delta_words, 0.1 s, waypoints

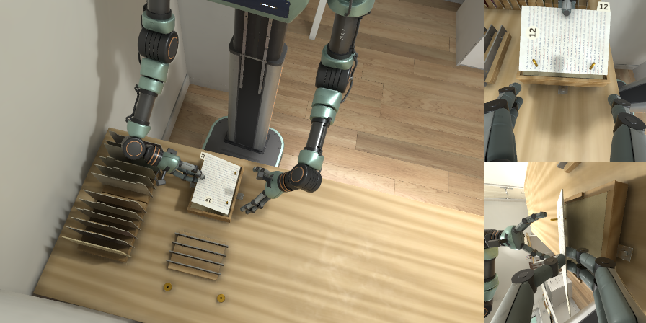R -84 1147 480, 85 49 -20, -48 87 11, 0, tips 0 -7 144, 12 6 146, -12 6 146. L 89 1163 443, -60 79 14, 23 0 97, 126, tips 0 75 145, 12 -74 147, -12 -74 147. Base. Camera 1245, 4 90 42, 100 -5 0

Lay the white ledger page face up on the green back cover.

R left 2 down 14 away 1 tipaway 1 tipleft 5t500521488i500482491m500482491 L away 1 tipaway 0 B500500500
